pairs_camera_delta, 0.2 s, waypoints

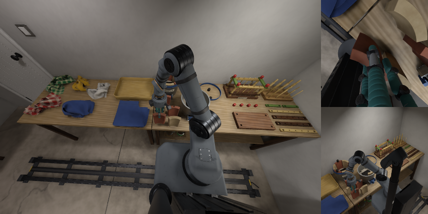R -8 55 845, 0 63 78, 5 -78 62, 32. Base. Camera 900, 0 -54 -84

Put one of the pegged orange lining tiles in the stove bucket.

position x=+1 y=-27 z=-41 rotation rx=+0.0 ry=+0.2 rz=+0.4 grip=-32
